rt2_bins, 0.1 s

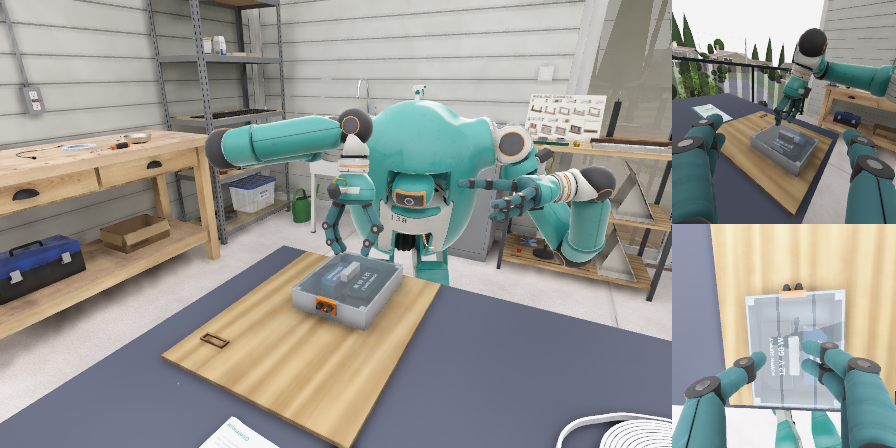R 453 -159 129, 23 1 -97, -39 -92 -10, 38, tips 0 -28 145, 12 28 147, -12 27 146. L 413 86 231, 19 -98 -7, -98 -20 5, 126, tips 0 75 145, 12 -74 147, -12 -74 147. Camera 1139 -125 454, -92 -9 -37, -9 100 0

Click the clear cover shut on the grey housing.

0 133 129 137 133 112 129 175 128 128 128 128 128 128 128 128 128 128 128 128 128 128 128 0 128 128 128 128 128 128 128 128 128
